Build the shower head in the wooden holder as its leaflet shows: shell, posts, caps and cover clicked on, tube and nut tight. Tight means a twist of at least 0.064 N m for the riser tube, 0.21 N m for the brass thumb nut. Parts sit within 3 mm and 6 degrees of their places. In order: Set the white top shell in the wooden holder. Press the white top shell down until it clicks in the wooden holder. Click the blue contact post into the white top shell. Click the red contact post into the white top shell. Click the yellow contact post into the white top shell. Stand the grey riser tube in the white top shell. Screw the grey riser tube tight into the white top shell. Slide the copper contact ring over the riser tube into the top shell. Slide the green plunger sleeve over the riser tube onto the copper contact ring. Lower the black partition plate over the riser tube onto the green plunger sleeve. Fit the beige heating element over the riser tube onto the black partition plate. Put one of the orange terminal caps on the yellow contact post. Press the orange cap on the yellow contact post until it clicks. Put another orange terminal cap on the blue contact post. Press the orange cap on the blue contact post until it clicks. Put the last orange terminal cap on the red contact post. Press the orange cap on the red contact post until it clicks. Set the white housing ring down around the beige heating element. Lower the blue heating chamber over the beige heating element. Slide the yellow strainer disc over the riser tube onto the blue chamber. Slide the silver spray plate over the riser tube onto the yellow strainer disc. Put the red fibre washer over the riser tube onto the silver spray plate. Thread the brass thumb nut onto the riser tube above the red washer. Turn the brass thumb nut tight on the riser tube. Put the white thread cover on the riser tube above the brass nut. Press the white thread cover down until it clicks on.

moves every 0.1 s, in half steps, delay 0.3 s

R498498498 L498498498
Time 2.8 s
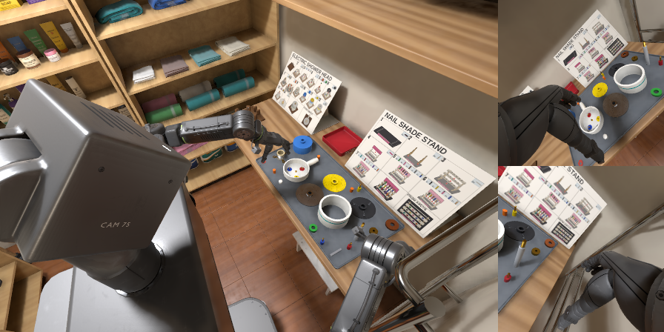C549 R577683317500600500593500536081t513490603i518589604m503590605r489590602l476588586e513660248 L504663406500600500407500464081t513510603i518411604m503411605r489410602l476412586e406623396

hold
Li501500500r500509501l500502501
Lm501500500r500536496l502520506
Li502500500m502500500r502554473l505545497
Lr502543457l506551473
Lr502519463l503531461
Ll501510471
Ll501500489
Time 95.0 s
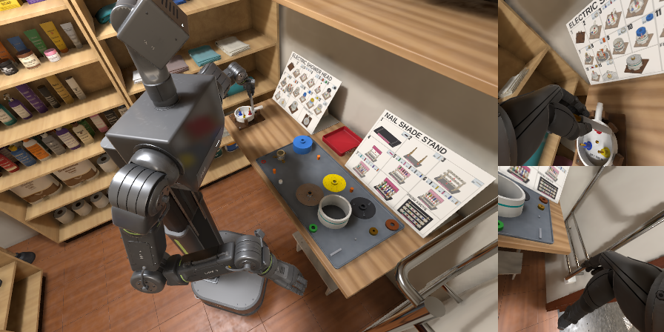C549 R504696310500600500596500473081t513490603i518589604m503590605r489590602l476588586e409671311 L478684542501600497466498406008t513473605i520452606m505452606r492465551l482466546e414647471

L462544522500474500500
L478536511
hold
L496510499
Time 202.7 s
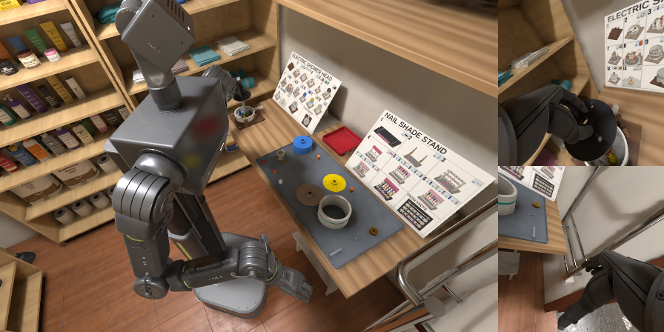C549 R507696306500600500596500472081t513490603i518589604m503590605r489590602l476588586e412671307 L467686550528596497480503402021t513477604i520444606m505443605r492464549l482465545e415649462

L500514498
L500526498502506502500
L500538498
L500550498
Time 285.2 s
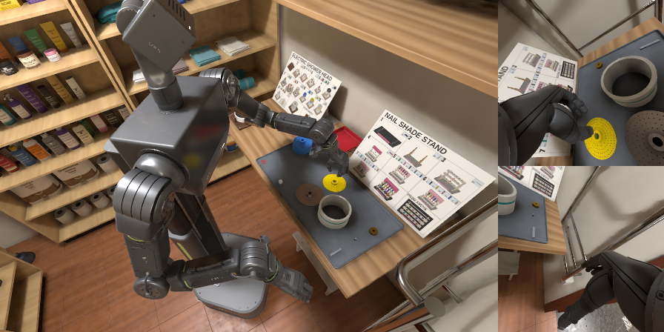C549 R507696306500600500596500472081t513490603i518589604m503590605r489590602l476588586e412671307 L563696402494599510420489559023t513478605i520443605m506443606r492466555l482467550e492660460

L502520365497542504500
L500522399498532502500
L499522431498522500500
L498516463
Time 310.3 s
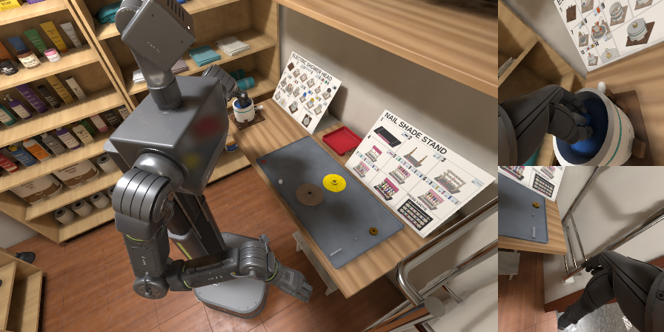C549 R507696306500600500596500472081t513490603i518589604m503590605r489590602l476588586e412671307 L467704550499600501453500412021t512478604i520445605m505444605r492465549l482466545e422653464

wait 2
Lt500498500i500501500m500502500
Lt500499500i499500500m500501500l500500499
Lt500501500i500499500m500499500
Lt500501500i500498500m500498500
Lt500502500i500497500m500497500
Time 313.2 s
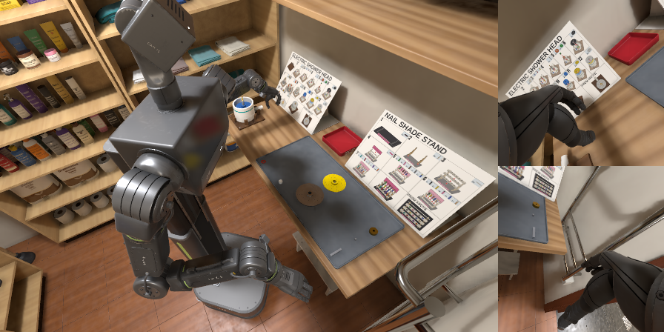C549 R507696306500600500596500472081t513490603i518589604m503590605r489590602l476588586e412671307 L510686513499600502409500458038t512486605i520435605m505436605r492467556l482467550e423651468

L605528361498558498500
L600530358496558497500e581522513
L596530355496558499500
L590532354498558500500
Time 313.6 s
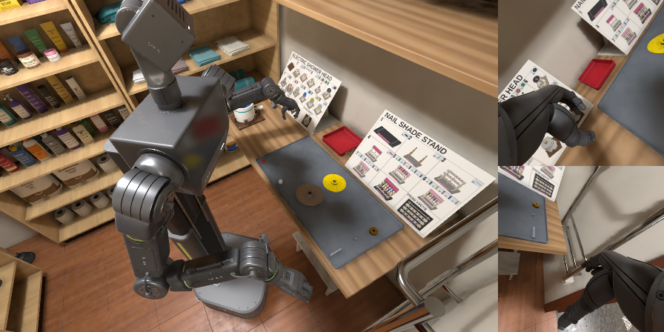C549 R507696306500600500596500472081t513490603i518589604m503590605r489590602l476588586e412671307 L531691488499600502400500494038t512486605i520435605m505436605r492467556l482467550e436654473

L587534352498558498500
L583538351498556498500
L579540349498556498500
L575542348498556498500e611524465
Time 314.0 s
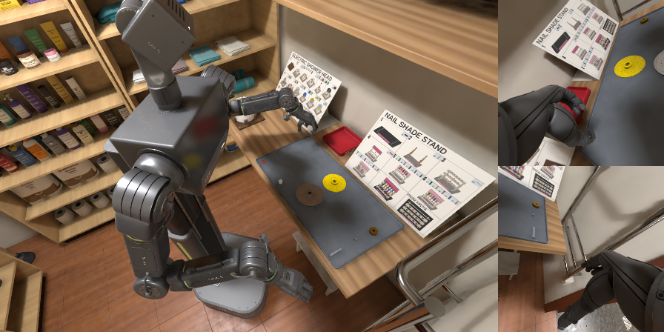C549 R507696306500600500596500472081t513490603i518589604m503590605r489590602l476588586e412671307 L545696468499600501403499523038t512486605i520435605m505435605r492467556l482467550e447657475

L569544349498556498500e609524451
L561546358498552498500e603522442
L551546372498544498500
L539544397498536498500
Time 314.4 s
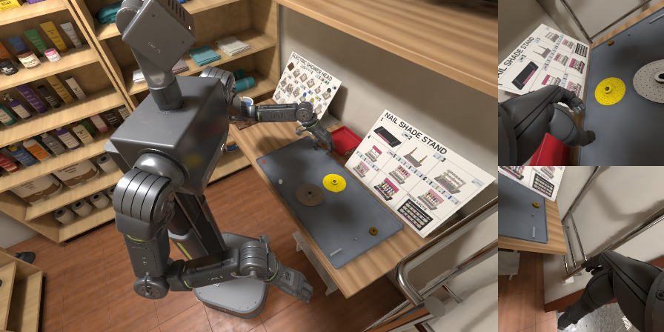C549 R507696306500600500596500472081t513490603i518589604m503590605r489590602l476588586e412671307 L560704440500600501417499556038t512486605i520435605m505435605r492467556l482467550e470661470

L526538427500524498500
L515528456500516498500
L505516479
hold
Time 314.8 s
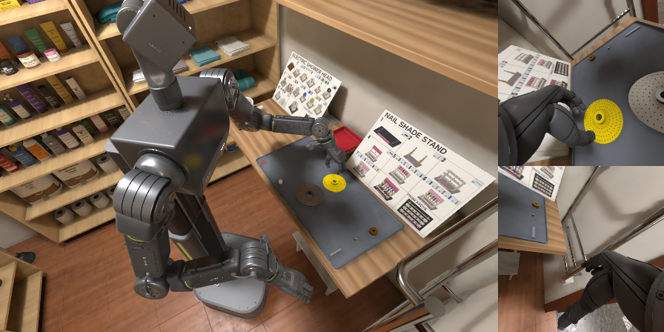C549 R507696306500600500596500472081t513490603i518589604m503590605r489590602l476588586e412671307 L567712421500600500431500573038t512486605i520435605m505435605r492467556l482467550e482664461

hold
hold
hold
hold
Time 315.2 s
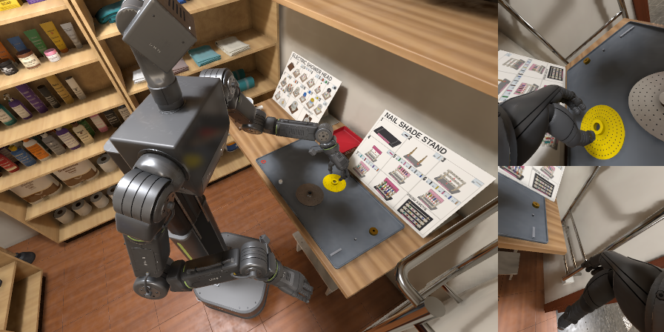C549 R507696306500600500596500472081t513490603i518589604m503590605r489590602l476588586e412671307 L568714419500600500434500575038t512486605i520435605m505435605r492467556l482467550e484664459

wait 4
L496498501
hold
hold
hold
L500518500
L500536500
L500550500
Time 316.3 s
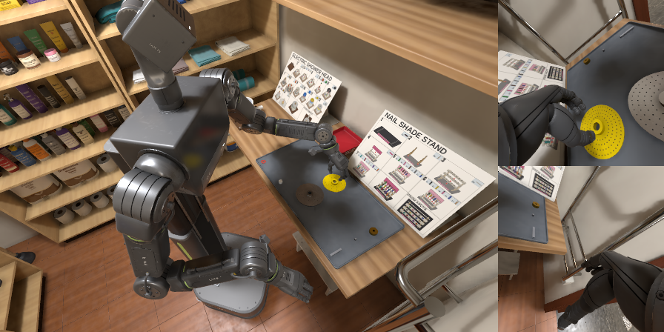C549 R507696306500600500596500472081t513490603i518589604m503590605r489590602l476588586e412671307 L568714419501600500434500575038t512486605i520435605m505435605r492467556l482467550e484664459

L498552500
L498544500
L498534500
hold
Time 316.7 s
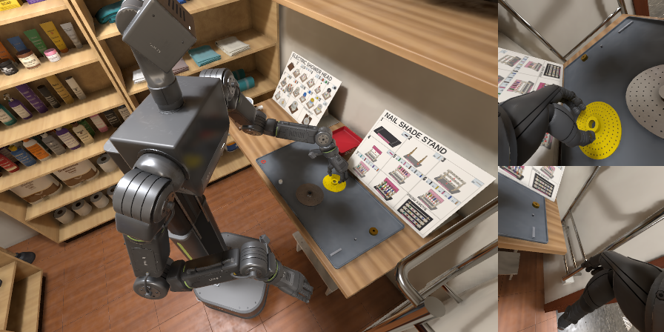C549 R507696306500600500596500472081t513490603i518589604m503590605r489590602l476588586e412671307 L569720419501600500434500575038t512486605i520435605m505435605r492467556l482467550e484664458

L498508502
hold
Lt500497500i500503500m500502500
Lt500495500i500505500m500504500
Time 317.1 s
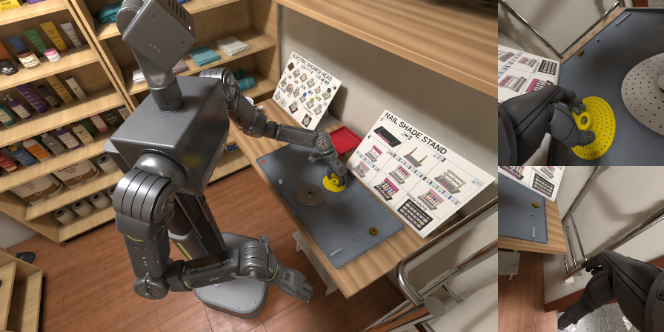C549 R507696306500600500596500472081t513490603i518589604m503590605r489590602l476588586e412671307 L569726419501600500434500575038t512486605i520435605m505435605r492467556l482467550e485665456

Li500505500
Lt500495500i500505500m500504500
Lt500495500i500505500m500504501
Li500505500m500504501
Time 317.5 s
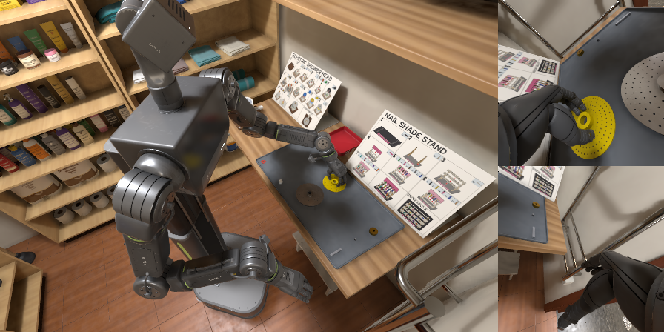C549 R507696306500600500596500472081t513490603i518589604m503590605r489590602l476588586e412671307 L568726419501600500434500575031t512482605i520439605m505439605r492467556l482467550e485665456

Lt500495500i500506500m500505500
Lt500495500i500501500
Lt500497499i500502499m500502499
Lt501493498i500504499m500503499r500500498l500500499
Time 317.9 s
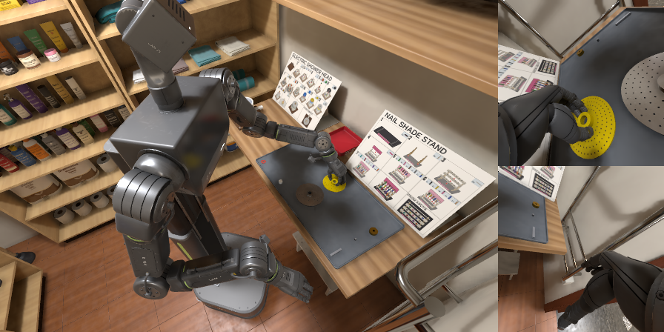C549 R507696306500600500596500472081t513490603i518589604m503590605r489590602l476588586e412671307 L569726419501600500434500575023t512478605i520444606m505443606r492467556l482467550e485665456

Ll500500498
Lt501493499i499506499m500505499r500500497
Ll500500498
hold
Lt500493498r500500498l500500498
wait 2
L495484503500498500500r500499498l500499499
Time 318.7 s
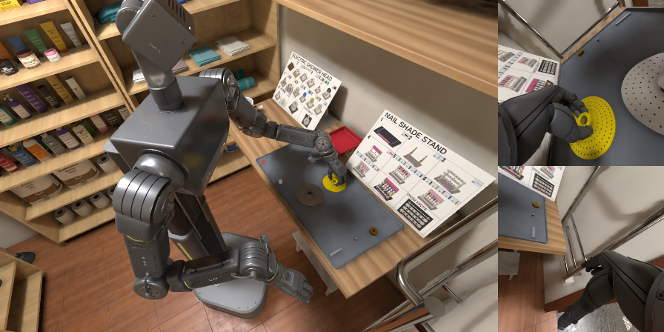C549 R507696306500600500596500472081t513490603i518589604m503590605r489590602l476588586e412671307 L569726419501600500434500575021t513477605i520445606m505444606r492467552l482467546e485665456

L494468511500496500500
L486448534500490500500
L474438563500482500500
L458434595500472500500i500503499r499499499l500500499e433484562
L446432621500464500500e418478568
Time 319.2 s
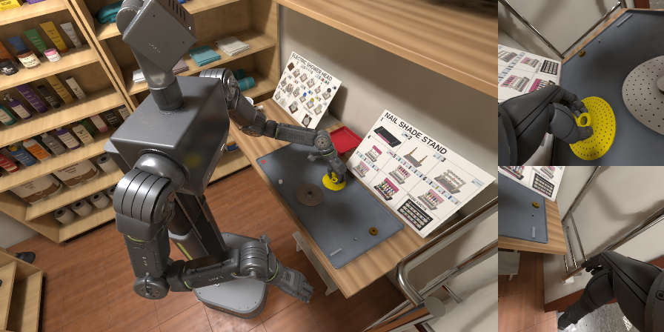C549 R507696306500600500596500472081t513490603i518589604m503590605r489590602l476588586e412671307 L568723420501600500433500574021t512478605i520445606m505444606r492466550l482466545e484665457

L437436638500458502500
L432440643500456502500
L426444644500454500500
L422448645500454500500
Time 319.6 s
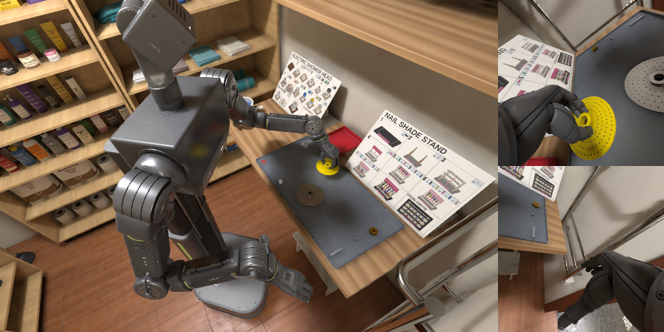C549 R507696306500600500596500472081t513490603i518589604m503590605r489590602l476588586e412671307 L560711439501600500420500559021t512478604i520445606m505444606r491465549l482466544e470661469

L416450645500452500500e395468526
L412452644502452502500e399472512
L408454641502452502500
L404458641502452502500
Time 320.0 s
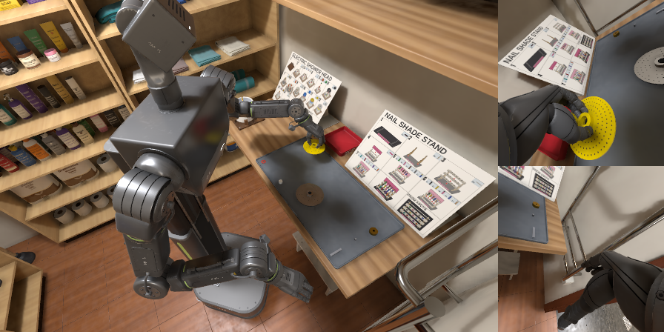C549 R507696306500600500596500472081t513490603i518589604m503590605r489590602l476588586e412671307 L549703460501600500408501539021t512478604i520445605m505444606r491465549l482466544e457657476

L399460638502452500500
L395462635502450500500
L392462632502450500500
L388464630502450502500
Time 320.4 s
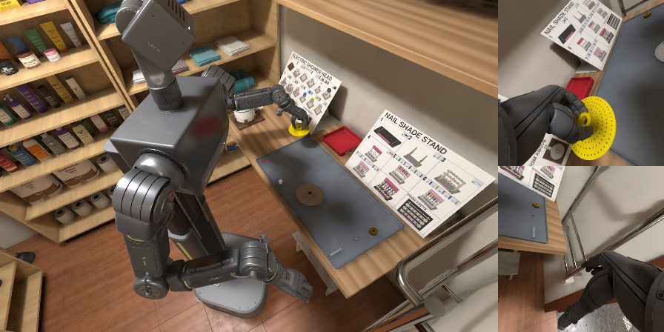C549 R507696306500600500596500472081t513490603i518589604m503590605r489590602l476588586e412671307 L532695487500600499400500509021t512478604i520445605m505444606r491465549l482466544e437651477

L384466627502450502500
L381468625502450502500e445482477
L375470620500450500500t502492498i499504499m500504498e461500467
L372474617500450500500e469502469
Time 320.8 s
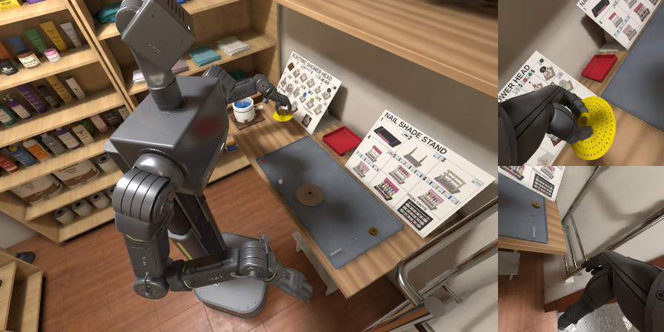C549 R507696306500600500596500472081t513490603i518589604m503590605r489590602l476588586e412671307 L517690506500600500401500485021t512478604i520445605m505444606r491465549l482466544e427647475

L368478613500450500500e470494475
L367480610502452502500e481498481
L368486602502452502500e490506484
L374494593502456502500e493504491
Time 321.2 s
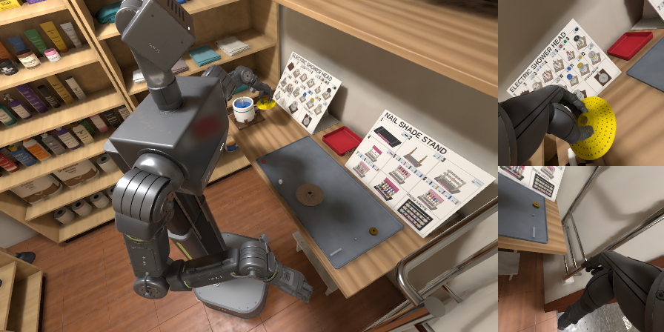C549 R507696306500600500596500472081t513490603i518589604m503590605r489590602l476588586e412671307 L494684529501600499411500454021t513478604i520445606m505444605r491465549l482466544e418645470

L393504576502462502500
L414512557500470502500
L444518536t500492499m500503499
L469522517502490500500
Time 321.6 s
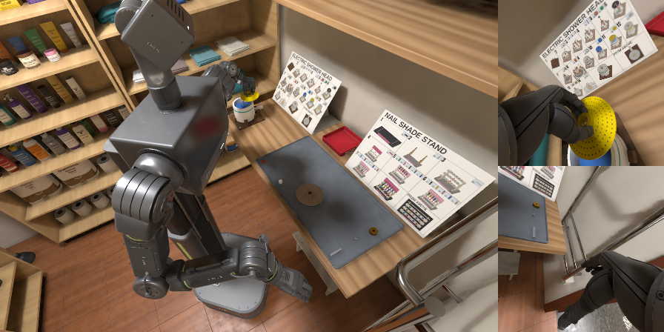C549 R507696306500600500596500472081t513490603i518589604m503590605r489590602l476588586e412671307 L474683545500600499425500434021t514478604i520445606m505444605r491465549l482466544e417645468

L487516506
hold
L498502498
hold
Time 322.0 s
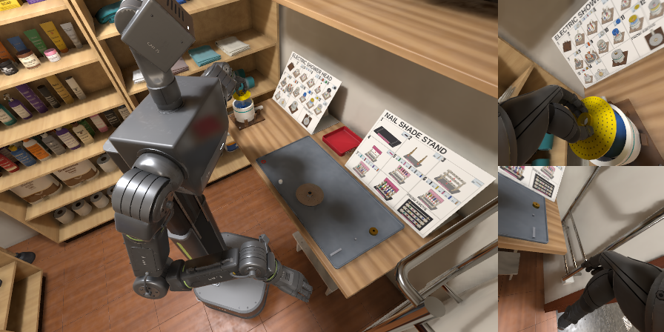C549 R507696306500600500596500472081t513490603i518589604m503590605r489590602l476588586e412671307 L467685550500600499430500428021t513478605i520445605m505444605r491465549l482466544e417645468

hold
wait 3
Lt499492498
L503498496
hold
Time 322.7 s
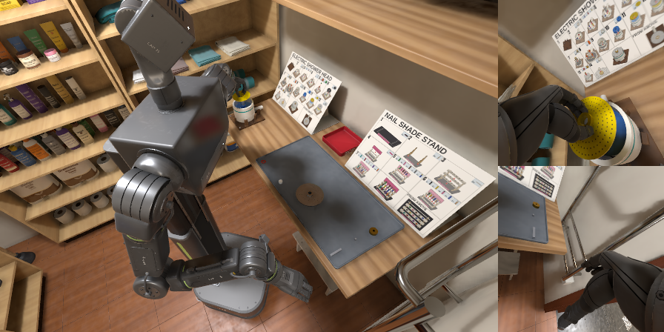C549 R507696306500600500596500472081t513490603i518589604m503590605r489590602l476588586e412671307 L466686550500600500431500428021t513478605i520445606m505444605r491465549l482466544e417646468

hold
hold
L502506498498498502500
L504512499496498501500
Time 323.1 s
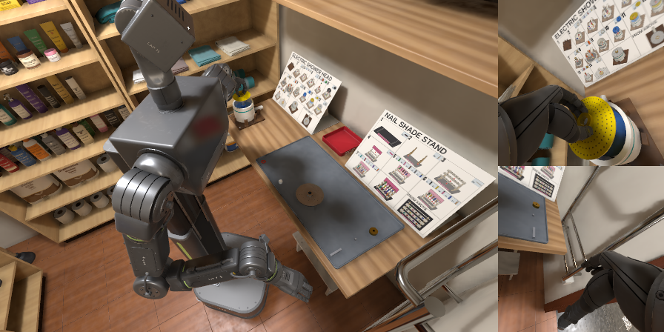C549 R507696306500600500596500472081t513490603i518589604m503590605r489590602l476588586e412671307 L466686550500600500431500428021t512478605i520445605m505444605r491465549l482466544e417646468

L504522499
L502530498
L500536498
L500540498t502492498
L500542498
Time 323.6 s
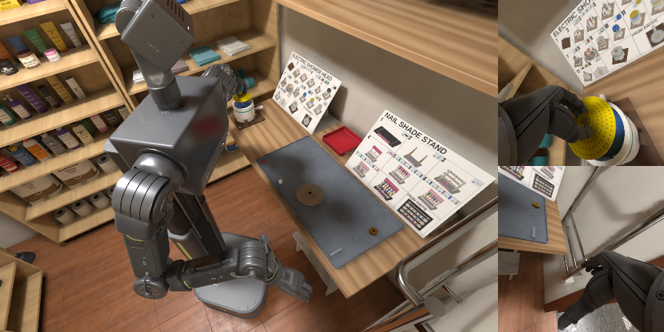C549 R507696306500600500596500472081t513490603i518589604m503590605r489590602l476588586e412671307 L467688550499600498432498427021t512478605i520445605m505444605r491465549l482466544e418646468

L500542498
L500536498
L501528496
L501516496
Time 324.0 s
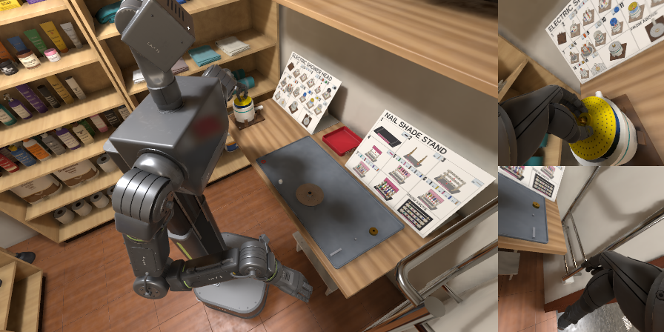C549 R507696306500600500596500472081t513490603i518589604m503590605r489590602l476588586e412671307 L467696550499600498432498427021t513478605i520445606m505444605r491465549l482466544e420649468

hold
hold
L500500498
hold
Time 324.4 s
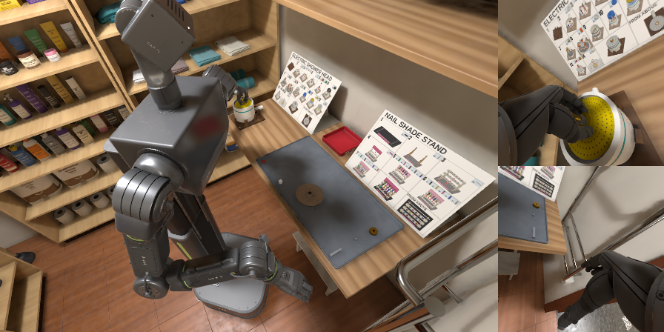C549 R507696306500600500596500472081t513490603i518589604m503590605r489590602l476588586e412671307 L467700550499600498432498427021t513478605i520445606m505444605r491465549l482466544e421650467

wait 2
Lt500496499i500502499m500502499
Lt500499500i500501500m500501500
Lt500501500i500499500m500499500
Lt500502500i500498500m500498500
Lt500502500i500497500m500497500
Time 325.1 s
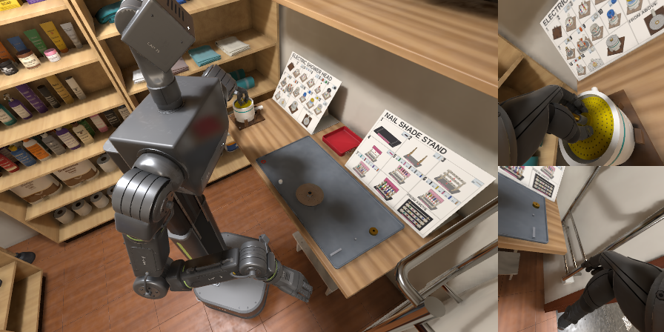C549 R507696306500600500596500472081t513490603i518589604m503590605r489590602l476588586e412671307 L467701550499600498432498427021t513478605i520445605m505444605r491465549l482466544e421650467

Lt500503500i500497500m500497500
Lt500504500i500495500m500496500r500500502l500500501
Lr500500503
Lr500500503l501501504
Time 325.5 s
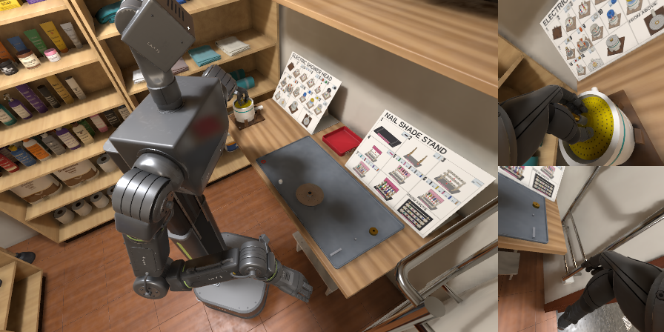C549 R507696306500600500596500472081t513490603i518589604m503590605r489590602l476588586e412671307 L467701550499600498432498427026t512480605i520442606m505441605r491465549l482466544e421650467

Lr500500503
L500488498l500501503
L500468498r500500502
L505440495500502500500l500500502
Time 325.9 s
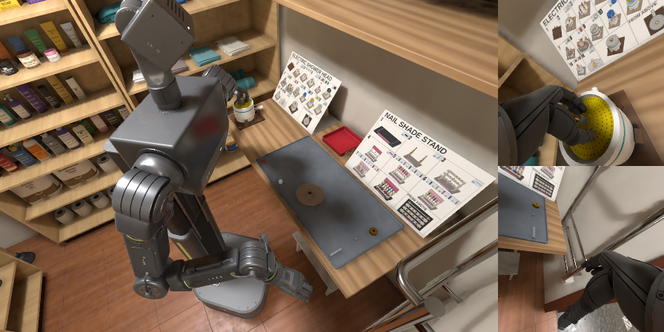C549 R507696306500600500596500472081t513490603i518589604m503590605r489590602l476588586e412671307 L467701550499600498432498427033t512484605i520438606m505438605r491465551l482466546e421650467

L514412488500504500500
L541408470500512500500r500501501
L582428444500526500500
L614456419500536500500t500502500i500497500m500498500
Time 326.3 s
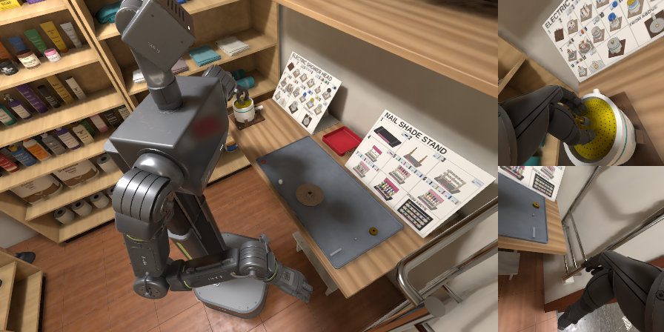C549 R507696306500600500596500472081t513490603i518589604m503590605r489590602l476588586e412671307 L467695549499600498431498427034t512484605i520438606m505438605r491465554l482467549e419648468

L631480402500544500500
L635496392500546498500m500498500
L632504383498548498500
L627510379498548498500e536526502
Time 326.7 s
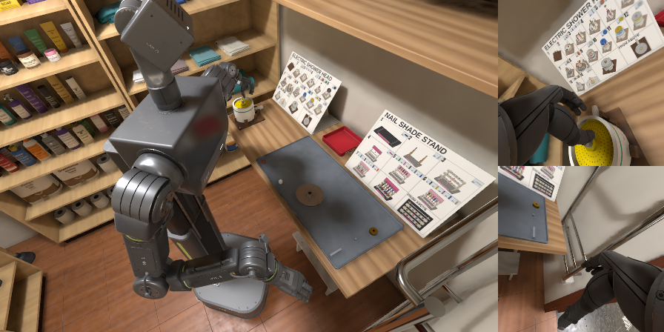C549 R507696306500600500596500472081t513490603i518589604m503590605r489590602l476588586e412671307 L478684542499600499423498436035t512484605i520437606m505437605r491466555l482467550e418646469

L620514373498550498500
L613518366498550498500
L607520361500552498500
L600522356500552498500
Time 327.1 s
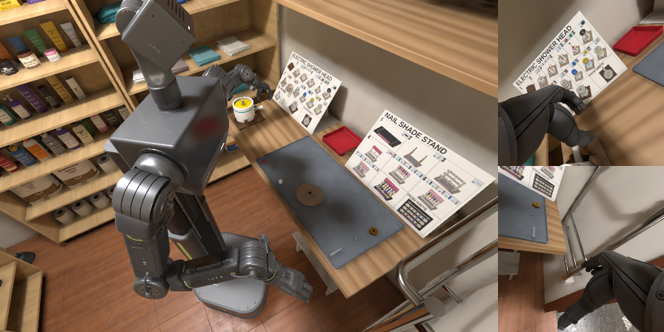C549 R507696306500600500596500472081t513490603i518589604m503590605r489590602l476588586e412671307 L500684524499600499409498458038t512486605i520435606m505435605r491466555l482467550e422649469

L591524353500552498500
L581526347498552498500
L572528343498550498500
L562530340498550500500
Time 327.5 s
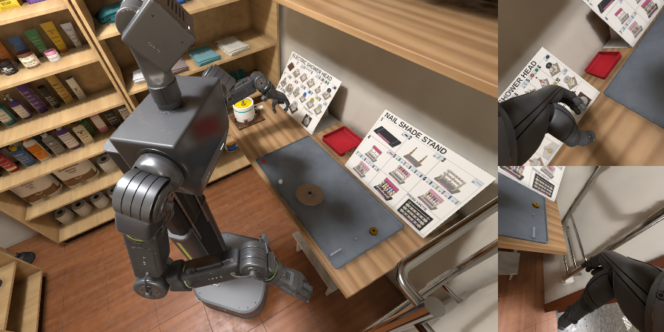C549 R507696306500600500596500472081t513490603i518589604m503590605r489590602l476588586e412671307 L518688502498600500401499486038t512486605i520435606m505435605r491466555l482467550e429653470

L555532337498550500500
L547534335498550498500e551530486
L539536332498550498500e552532478
L529536332498550498500e553532474
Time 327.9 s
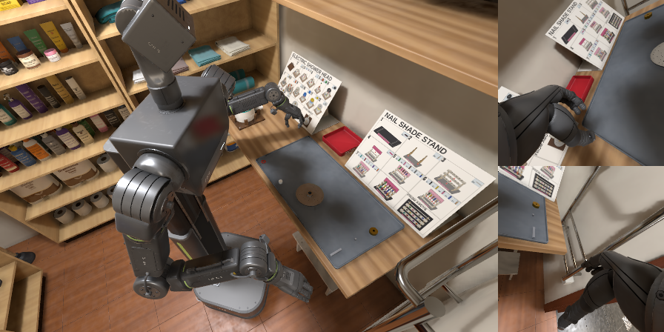C549 R507696306500600500596500472081t513490603i518589604m503590605r489590602l476588586e412671307 L531692477499600501401499515038t512486605i520435606m505435605r491466555l482467550e436657470

L521538331498550498500e551530470
L513542332498548498500e550532464
L505544333498546498500e550532455
L499546342498542500500e544530452
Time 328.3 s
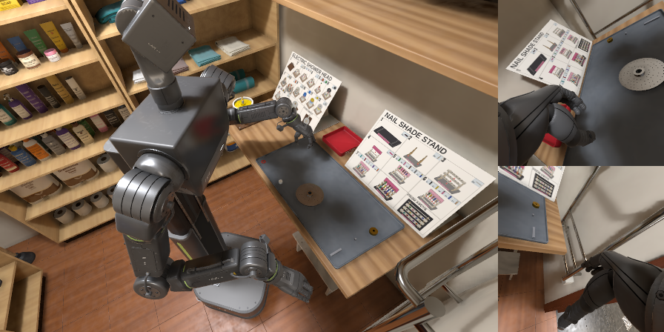C549 R507696306500600500596500472081t513490603i518589604m503590605r489590602l476588586e412671307 L538698449499600501409499542038t512486605i520435606m505435605r491466555l482467550e445662467

L495546357498538500500e538528451
L494544388498530500500
L493540420498520498500
L494530450498512498500
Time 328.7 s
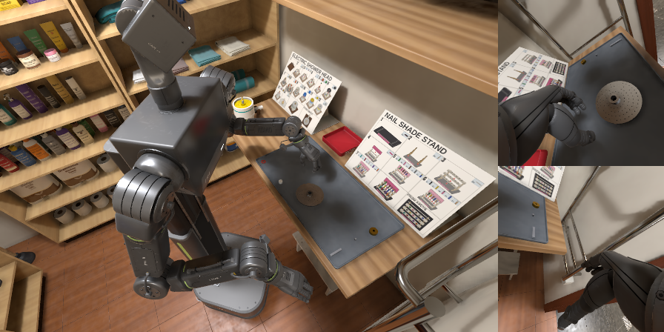C549 R507696306500600500596500472081t513490603i518589604m503590605r489590602l476588586e412671307 L540706422500600501423499564038t512486605i520435606m505435605r491466555l482467550e453667460

hold
hold
L498500498500502500500
hold
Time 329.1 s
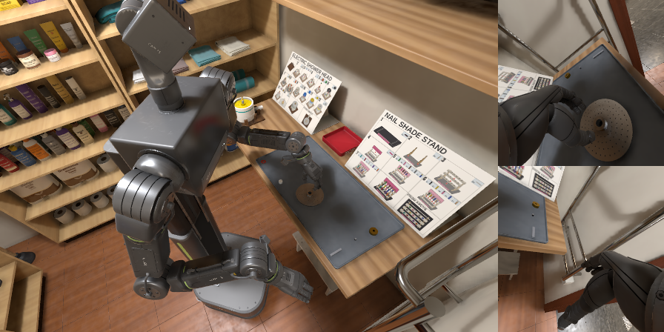C549 R507696306500600500596500472081t513490603i518589604m503590605r489590602l476588586e412671307 L539713406500600500433500574038t512486605i520435606m505435605r491466555l482467550e457670454

hold
hold
hold
hold
